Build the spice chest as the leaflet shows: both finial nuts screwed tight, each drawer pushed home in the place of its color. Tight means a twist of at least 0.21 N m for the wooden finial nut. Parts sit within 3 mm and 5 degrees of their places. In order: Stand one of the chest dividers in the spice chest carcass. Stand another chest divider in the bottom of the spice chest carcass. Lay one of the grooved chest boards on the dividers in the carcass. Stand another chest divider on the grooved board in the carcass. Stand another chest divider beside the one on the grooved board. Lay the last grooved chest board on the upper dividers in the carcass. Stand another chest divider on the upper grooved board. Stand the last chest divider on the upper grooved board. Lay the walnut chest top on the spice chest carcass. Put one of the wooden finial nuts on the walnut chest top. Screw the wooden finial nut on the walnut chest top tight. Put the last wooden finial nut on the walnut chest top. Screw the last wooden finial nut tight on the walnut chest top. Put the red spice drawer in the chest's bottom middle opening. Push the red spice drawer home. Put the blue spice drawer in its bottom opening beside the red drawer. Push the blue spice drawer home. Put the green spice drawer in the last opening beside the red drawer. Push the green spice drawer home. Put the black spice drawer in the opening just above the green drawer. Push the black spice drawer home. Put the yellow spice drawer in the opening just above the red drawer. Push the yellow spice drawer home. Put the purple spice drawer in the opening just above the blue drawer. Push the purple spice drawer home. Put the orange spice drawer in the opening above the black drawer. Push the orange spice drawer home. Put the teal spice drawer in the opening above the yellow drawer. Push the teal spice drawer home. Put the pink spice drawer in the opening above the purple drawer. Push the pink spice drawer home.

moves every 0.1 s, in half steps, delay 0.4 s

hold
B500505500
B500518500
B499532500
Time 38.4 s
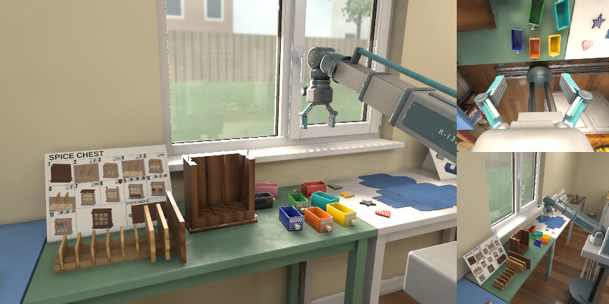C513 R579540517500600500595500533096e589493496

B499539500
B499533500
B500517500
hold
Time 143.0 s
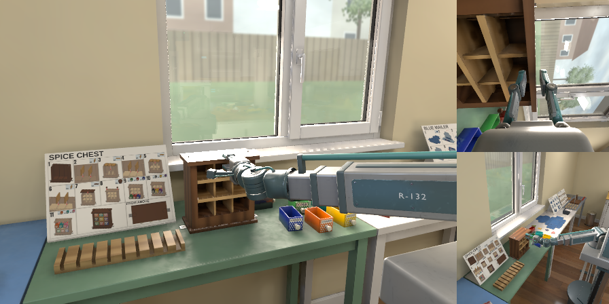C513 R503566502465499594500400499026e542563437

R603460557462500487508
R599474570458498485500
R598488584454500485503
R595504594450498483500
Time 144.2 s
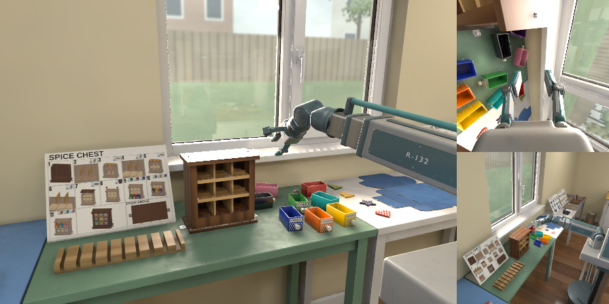C513 R548559531473562574479421558044e576529464

R554584603449500480503
R552588602449500480500
R551592600449500480500
R550594597451502481500
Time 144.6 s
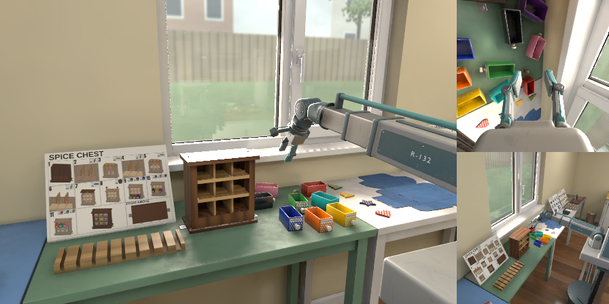C513 R559571548480582553471443577044e580527492

R550596594451502481500
R549598592457500484500
R547602586464500487500
R539598571475500491500
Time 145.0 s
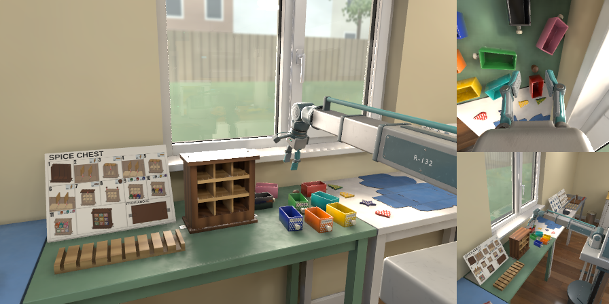C513 R567585565490596527466471590047e581532522

R528590549
R517568527495500497500
R507542513
R503520504
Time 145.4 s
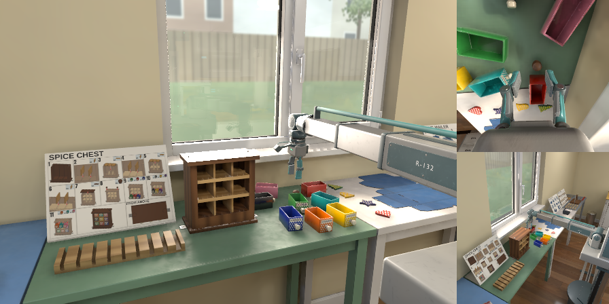C513 R575602579498600504465495594047e583543550

hold
hold
hold
hold
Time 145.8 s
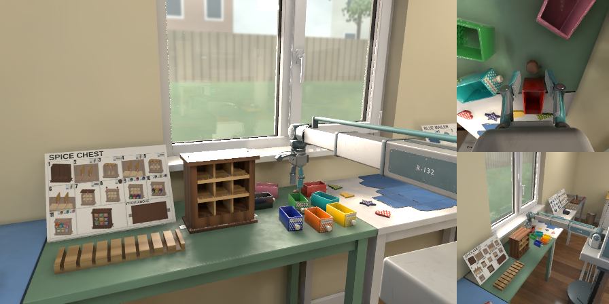C513 R578612584500600500465500594047e585554560

R500520500
R500538500
R498556499
R498558499
R499542497
